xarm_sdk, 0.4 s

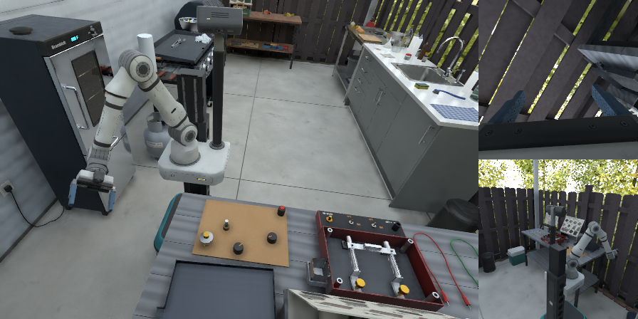R 582 -164 1035, 92 34 -20, -40 71 -58, 110. Base. Camera 1093 345 1726, -78 -4 -63, -11 99 7
arm.set_servo_cartesian([581.5, -163.7, 1035.3, -109.5, 52.2, -85.1])
arm.set_gripper_position(846)
base.move(0.0, 0.0, 0.0)

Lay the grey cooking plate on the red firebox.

arm.set_servo_cartesian([641.9, -95.0, 1034.5, -96.8, 44.1, -55.2])
